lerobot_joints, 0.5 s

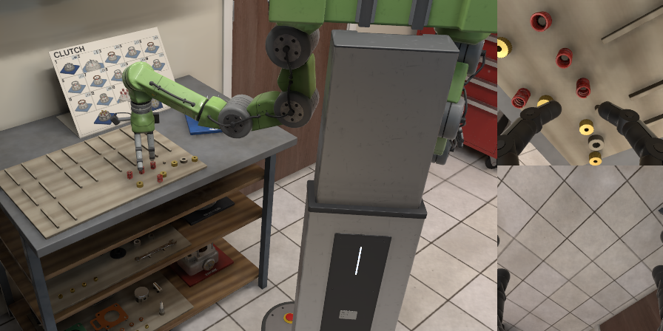R joints 20 -37 62 94 105 165 -6, 349 -296 86, 0 0 -100, 0 100 0, 126, tips 18 -74 147, 18 74 147, -18 74 147, -18 -74 147. L joints 75 -8 62 55 126 140 -114, 195 617 71, 0 0 -100, 97 26 0, 126, tips 18 102 129, 18 -104 128, -18 -24 147, -18 25 147. Torso joints 730. Base. Camera -1206 246 976, 83 3 -55, 6 -100 3
{"right_j1.pos": 20.4, "right_j2.pos": -37.4, "right_j3.pos": 61.9, "right_j4.pos": 93.7, "right_j5.pos": 104.8, "right_j6.pos": 164.9, "right_j7.pos": -5.5, "right_grip.pos": 100, "right_thumb_x.pos": 18.4, "right_thumb_y.pos": -73.8, "right_thumb_z.pos": 146.7, "right_index_x.pos": 18.4, "right_index_y.pos": 73.7, "right_index_z.pos": 146.7, "right_middle_x.pos": -18.4, "right_middle_y.pos": 73.7, "right_middle_z.pos": 146.7, "right_ring_x.pos": -18.4, "right_ring_y.pos": -73.6, "right_ring_z.pos": 146.7, "left_j1.pos": 74.8, "left_j2.pos": -8.0, "left_j3.pos": 61.7, "left_j4.pos": 55.0, "left_j5.pos": 126.3, "left_j6.pos": 139.8, "left_j7.pos": -113.6, "left_grip.pos": 100, "left_thumb_x.pos": 18.4, "left_thumb_y.pos": 101.6, "left_thumb_z.pos": 129.3, "left_index_x.pos": 18.4, "left_index_y.pos": -104.2, "left_index_z.pos": 127.7, "left_middle_x.pos": -18.4, "left_middle_y.pos": -24.2, "left_middle_z.pos": 146.5, "left_ring_x.pos": -18.4, "left_ring_y.pos": 24.7, "left_ring_z.pos": 146.6, "t1.pos": 729.7, "forward.pos": 0.0, "left.pos": 0.0, "turn_left.pos": 0.0}

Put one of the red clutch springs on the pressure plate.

{"right_j1.pos": 20.4, "right_j2.pos": -37.4, "right_j3.pos": 61.9, "right_j4.pos": 93.7, "right_j5.pos": 104.9, "right_j6.pos": 164.9, "right_j7.pos": -5.5, "right_grip.pos": 100, "right_thumb_x.pos": 18.4, "right_thumb_y.pos": -73.8, "right_thumb_z.pos": 146.7, "right_index_x.pos": 18.4, "right_index_y.pos": 73.6, "right_index_z.pos": 146.7, "right_middle_x.pos": -18.4, "right_middle_y.pos": 73.6, "right_middle_z.pos": 146.7, "right_ring_x.pos": -18.4, "right_ring_y.pos": -73.6, "right_ring_z.pos": 146.7, "left_j1.pos": 74.2, "left_j2.pos": -6.6, "left_j3.pos": 55.9, "left_j4.pos": 56.5, "left_j5.pos": 130.4, "left_j6.pos": 134.0, "left_j7.pos": -108.9, "left_grip.pos": 100, "left_thumb_x.pos": 18.4, "left_thumb_y.pos": 100.2, "left_thumb_z.pos": 130.3, "left_index_x.pos": 18.4, "left_index_y.pos": -104.9, "left_index_z.pos": 126.0, "left_middle_x.pos": -18.4, "left_middle_y.pos": -24.5, "left_middle_z.pos": 147.3, "left_ring_x.pos": -18.4, "left_ring_y.pos": 25.0, "left_ring_z.pos": 146.7, "t1.pos": 729.7, "forward.pos": 0.0, "left.pos": 0.1, "turn_left.pos": 0.0}
